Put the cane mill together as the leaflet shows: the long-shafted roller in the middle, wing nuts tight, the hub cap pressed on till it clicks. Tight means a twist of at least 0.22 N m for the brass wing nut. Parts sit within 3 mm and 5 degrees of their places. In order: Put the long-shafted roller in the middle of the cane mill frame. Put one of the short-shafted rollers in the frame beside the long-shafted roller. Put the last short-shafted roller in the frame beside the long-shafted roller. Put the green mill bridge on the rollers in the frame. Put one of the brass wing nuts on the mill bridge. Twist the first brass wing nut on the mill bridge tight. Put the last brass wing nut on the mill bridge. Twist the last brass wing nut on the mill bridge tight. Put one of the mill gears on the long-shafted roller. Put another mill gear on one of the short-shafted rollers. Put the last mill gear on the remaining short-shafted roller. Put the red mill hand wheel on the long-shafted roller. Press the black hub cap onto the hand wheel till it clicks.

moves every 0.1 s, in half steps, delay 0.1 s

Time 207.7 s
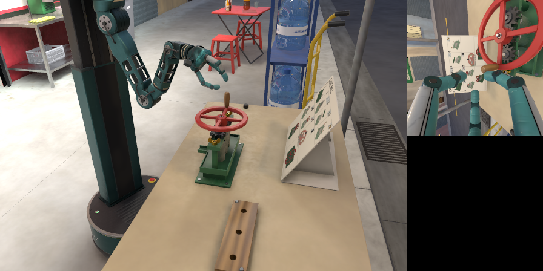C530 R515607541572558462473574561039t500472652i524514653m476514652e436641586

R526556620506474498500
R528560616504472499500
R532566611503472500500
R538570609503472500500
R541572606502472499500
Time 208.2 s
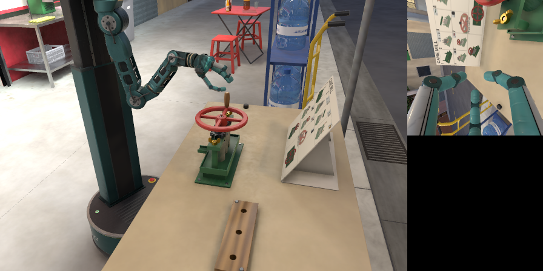C530 R523622573580558483460573556039t500472652i525514653m476514652e422645597

R543572602500472500500
R545574601498472501500
R548574602497472500500
R550574602494472499500
R552574601494472502500
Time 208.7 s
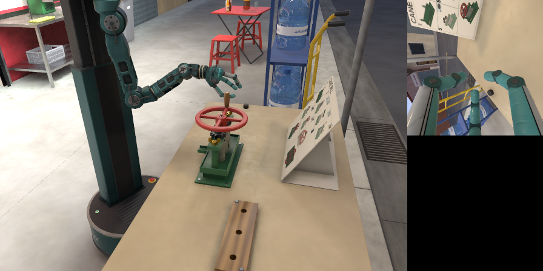C530 R535642601582558502447573543039t500472652i525514653m476514652e417646600

R550572598493472510500
R550566595491474524500
R549556583484476546500
R543546572480478564500
R535536564480480574500
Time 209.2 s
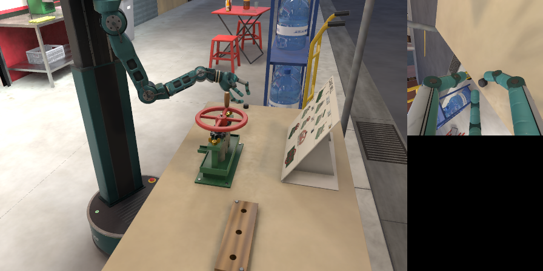C530 R548660626563576512423560521040t500472652i525514653m476514652e432643605

R529528553479482575500
R522520541480482564500
R517516533485484553500
R512516523488488544500
R507518512492492526500
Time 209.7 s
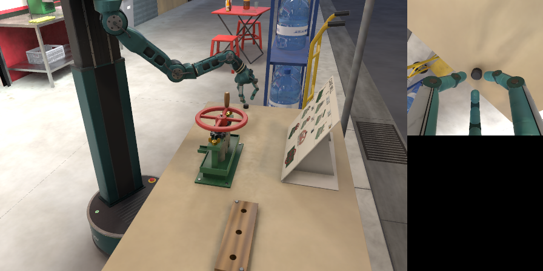C530 R553667638509600503400509501040t500472652i525514653m476514652e465622616

R501520504497494512500
hold
hold
hold
hold
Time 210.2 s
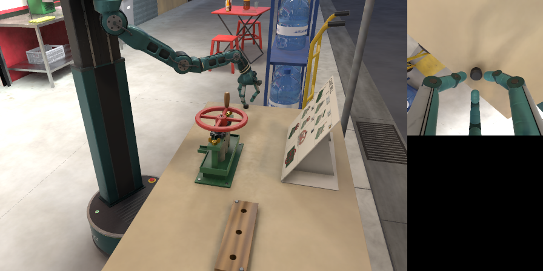C530 R553670639499600500400499497040t500472652i525514653m476514652e472613619

hold
hold
R500502500
hold
R502500499
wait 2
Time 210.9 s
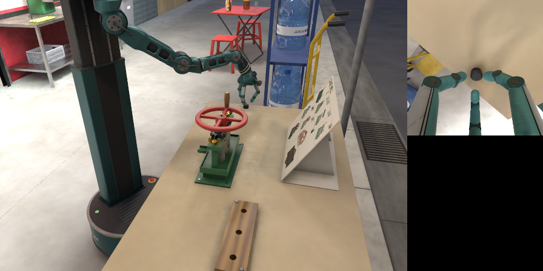C530 R553671639500600500400500497040t500472652i525514653m476514652e472613619

R498514497
R497528492499500498500
R498532494
R499526498
R500514500
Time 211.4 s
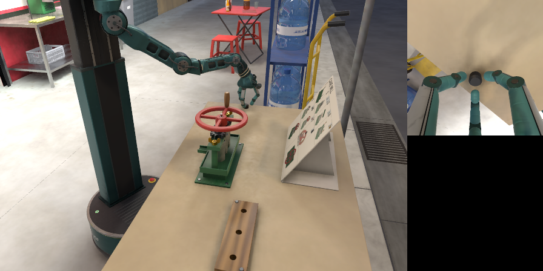C530 R553675637500600499400500497040t500472652i525514653m476514652e472613618

hold
hold
hold
Rt500504500i495497500m504497500
hold
Rt500504501m504497500
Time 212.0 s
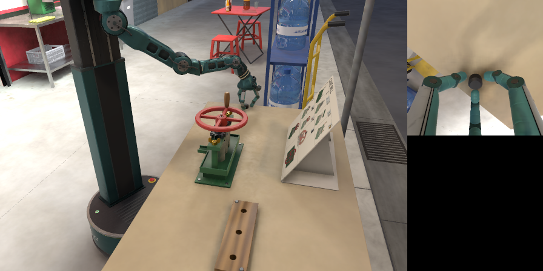C530 R553677637500600499400500497038t500473652i524514653m477514653e472613618

Rt500504501i495497500m505497500
Rt500505500i495497500
Rt500506500i495497500m505497500
Rt500502499i498499499m502499499
Rt500508497i490494495m510494495
